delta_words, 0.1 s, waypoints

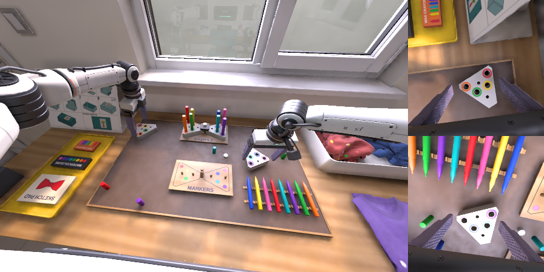R 229 474 323, 1 99 17, -100 0 3, 111. L -318 453 500, -17 99 1, 9 0 100, 112. Base. Camera 528, 0 73 68, 100 0 0

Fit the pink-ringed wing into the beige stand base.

R down 24 tipaway 0 L right 0 cw 1 B501500500
